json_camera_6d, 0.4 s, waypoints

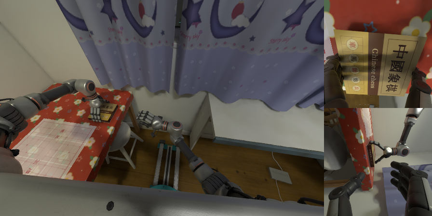R -138 73 702, -95 -23 20, -1 -65 -76, 61, tips 0 -40 145, 23 38 147, 0 38 147, -23 38 147. L -433 25 799, 2 64 76, 16 -76 63, 126, tips 0 85 139, 23 -83 140, 0 -83 140, -23 -83 140. Base. Head 5 50. Camera 652, 0 -65 -76
{"right": {"position": [-0.138, 0.073, 0.702], "rotation": [-0.301, 0.729, -0.614, -0.005, -0.645, -0.764], "gripper": 0.061, "thumb": [0.000, -0.040, 0.145], "index": [0.023, 0.038, 0.147], "middle": [0.000, 0.038, 0.147], "ring": [-0.023, 0.038, 0.147]}, "left": {"position": [-0.433, 0.025, 0.799], "rotation": [-0.986, -0.112, 0.121, 0.163, -0.756, 0.634], "gripper": 0.126, "thumb": [0.000, 0.085, 0.139], "index": [0.023, -0.083, 0.140], "middle": [0.000, -0.083, 0.140], "ring": [-0.023, -0.083, 0.140]}, "base": [0.000, 0.000, 0.000], "head": [0.086, 0.871]}

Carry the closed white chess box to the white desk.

{"right": {"position": [-0.138, 0.073, 0.703], "rotation": [-0.301, 0.728, -0.615, -0.006, -0.647, -0.763], "gripper": 0.061, "thumb": [0.000, -0.040, 0.145], "index": [0.023, 0.038, 0.147], "middle": [0.000, 0.038, 0.147], "ring": [-0.023, 0.038, 0.147]}, "left": {"position": [-0.433, 0.026, 0.800], "rotation": [-0.986, -0.112, 0.121, 0.164, -0.754, 0.636], "gripper": 0.126, "thumb": [0.000, 0.051, 0.151], "index": [0.023, -0.066, 0.147], "middle": [0.000, -0.066, 0.147], "ring": [-0.023, -0.066, 0.147]}, "base": [0.000, 0.000, 0.000], "head": [0.084, 0.872]}
